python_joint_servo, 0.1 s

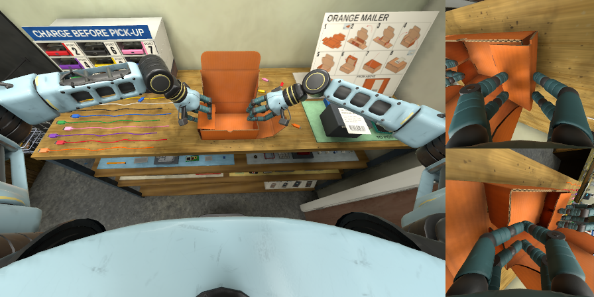R joints 71 58 -83 99 117 -51 -70, 500 -117 916, 10 73 -68, -13 69 71, 0, tips 18 0 127, 19 9 131, -19 7 132, -19 -2 130. L joints 91 44 -98 107 87 -56 -30, 500 66 924, 23 -40 -89, 10 92 -38, 37, tips 19 27 131, 19 -26 131, -19 -27 131, -19 29 132. Torso joints 671. Base. Camera 117 0 1352, 48 -1 -88, -2 -100 0
right.servo_j([1.246, 1.017, -1.446, 1.731, 2.049, -0.886, -1.222])
right.gripper.move(0.000)
right.move_thumb(0.018, 0.000, 0.127)
right.move_index(0.019, 0.009, 0.131)
right.move_middle(-0.019, 0.007, 0.132)
right.move_ring(-0.019, -0.002, 0.130)
left.servo_j([1.584, 0.775, -1.703, 1.872, 1.512, -0.976, -0.517])
left.gripper.move(0.037)
left.move_thumb(0.019, 0.027, 0.131)
left.move_index(0.019, -0.026, 0.131)
left.move_middle(-0.019, -0.027, 0.131)
left.move_ring(-0.019, 0.029, 0.132)
torso.move(0.671)
base.move(0.000, 0.000, 0.000)

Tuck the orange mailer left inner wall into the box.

right.servo_j([1.227, 1.017, -1.449, 1.728, 2.058, -0.874, -1.238])
right.move_thumb(0.019, 0.013, 0.119)
right.move_index(0.019, -0.026, 0.109)
right.move_middle(-0.019, -0.028, 0.108)
right.move_ring(-0.019, 0.027, 0.109)
left.servo_j([1.676, 0.590, -1.799, 1.922, 1.217, -1.168, -0.170])
left.gripper.move(0.036)
left.move_middle(-0.019, -0.026, 0.131)
left.move_ring(-0.019, 0.024, 0.131)
